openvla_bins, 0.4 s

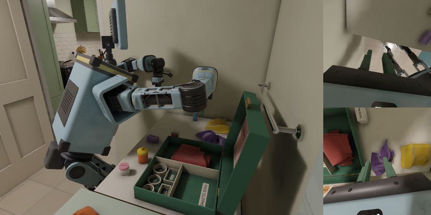R 223 20 1026, 0 93 38, 23 -36 90, 34. L -22 -96 1291, 1 93 36, -35 34 -87, 29. Base. Camera 1389, 0 -93 -36

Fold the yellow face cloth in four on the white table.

143 123 156 133 177 147 86 128 128 128 128 128 128 67 128 128 128
